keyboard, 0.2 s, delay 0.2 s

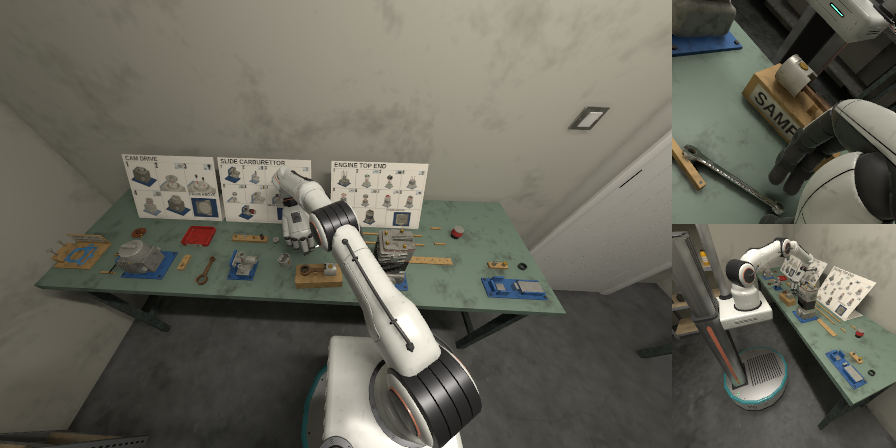R -128 794 560, 0 100 -1, 32 -1 -95, 32, tips 22 39 177, 33 93 178, 9 92 178, -14 57 93, -30 55 84. Base. Head 3 49. Camera 1632, 0 76 65, 100 0 0

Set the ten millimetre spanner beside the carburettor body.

> f2 s1 x2 thumb 0 -1 0 index 0 2 1 middle 0 2 0 ring 0 0 3
